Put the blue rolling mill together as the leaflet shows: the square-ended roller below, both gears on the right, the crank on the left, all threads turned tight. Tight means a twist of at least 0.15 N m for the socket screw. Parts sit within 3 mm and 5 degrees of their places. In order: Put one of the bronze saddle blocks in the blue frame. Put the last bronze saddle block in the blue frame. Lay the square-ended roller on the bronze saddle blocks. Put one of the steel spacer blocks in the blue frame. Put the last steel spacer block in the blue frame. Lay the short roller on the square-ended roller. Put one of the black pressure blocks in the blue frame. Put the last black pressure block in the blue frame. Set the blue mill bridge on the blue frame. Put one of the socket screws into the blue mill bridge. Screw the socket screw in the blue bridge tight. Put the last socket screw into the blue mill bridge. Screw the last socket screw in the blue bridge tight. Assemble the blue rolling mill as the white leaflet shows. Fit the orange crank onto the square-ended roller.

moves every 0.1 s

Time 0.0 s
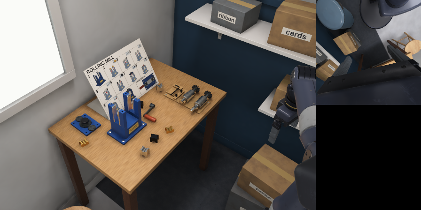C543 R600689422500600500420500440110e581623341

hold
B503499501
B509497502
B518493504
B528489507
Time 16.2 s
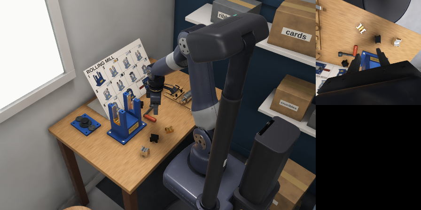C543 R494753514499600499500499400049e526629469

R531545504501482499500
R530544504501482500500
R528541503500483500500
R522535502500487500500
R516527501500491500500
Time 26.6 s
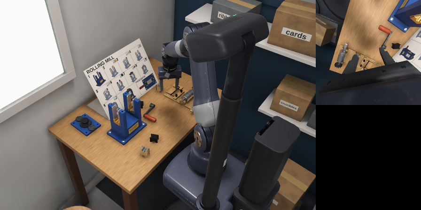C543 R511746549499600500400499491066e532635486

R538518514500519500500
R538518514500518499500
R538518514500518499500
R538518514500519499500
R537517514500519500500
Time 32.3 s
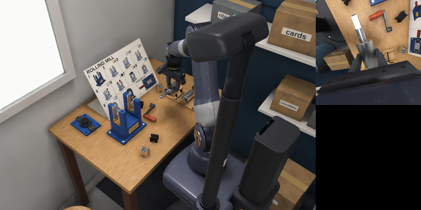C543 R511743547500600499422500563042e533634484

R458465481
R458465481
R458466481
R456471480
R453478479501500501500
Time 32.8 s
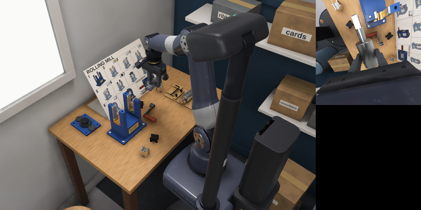C543 R487728535500600499422500563042e528630473

R451489478
R451498478
R451506477
R453511478
R461514482
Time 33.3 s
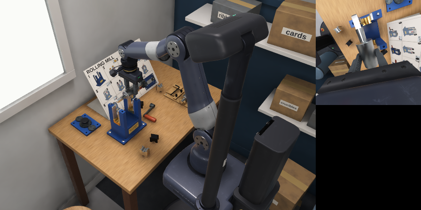C543 R461731523500600500422500563042e517633472

R471515487
R484512492
R494509497
R499503499
hold
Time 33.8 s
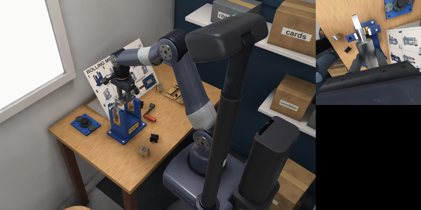C543 R454738520499600500422500563042e510636474

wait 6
R502496500
hold
R502496501
hold
hold
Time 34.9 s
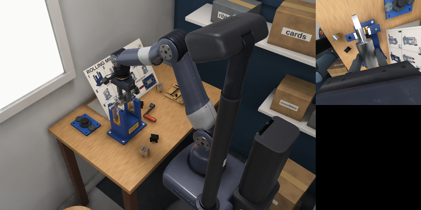C543 R454738521499600500422499563042e510636474

hold
R501502499
R501509499
R501511499
R501511500
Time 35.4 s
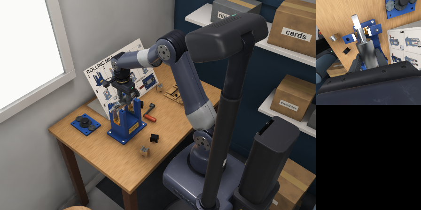C543 R454743521499600500422499563042e508637475

R501517500
R502525499
R502526499
R501524499
R501518500
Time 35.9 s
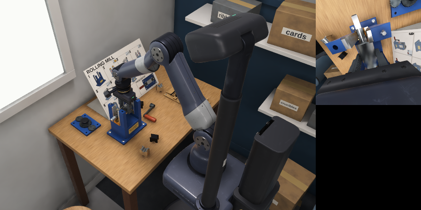C543 R454758521499600500422500563042e503643480

R502513499
R502509499
R501506500
R501501500
hold
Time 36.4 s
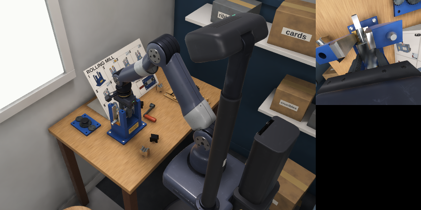C543 R454764521499600500422499563042e500645482

hold
R501500499500500500513
hold
hold
hold
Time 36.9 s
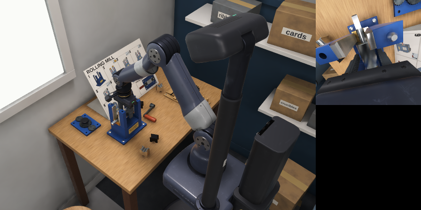C543 R454764521499600500422499563055e500645482

R501493500
R501482500
R501468500
R501455500
R503448498500498500500
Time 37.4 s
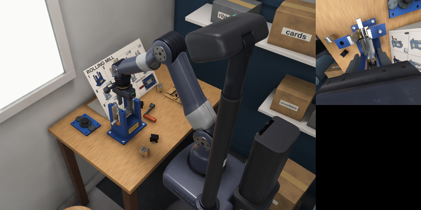C543 R454748521499600500422499563055e505640478

R505449493500495500500
R508462487500490500494
R511480481500485499500
R514493477500481499500
R514498476499480500500
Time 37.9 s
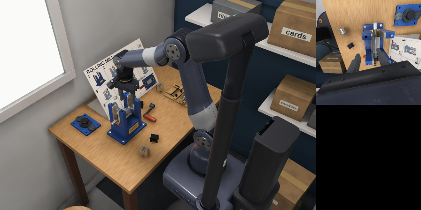C543 R460735511499600500409499540049e515632468

R514499477499481500500
R514499477500481500500
R514500477500481500500
R514501477500481500500
R513504479500481500500
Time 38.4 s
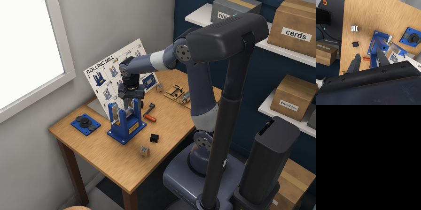C543 R467735499499600500400499505049e522627460

R512506481500481500500
R510509483500481500500
R510511484499481499500
R509514485499481499500
R508517487500481500500
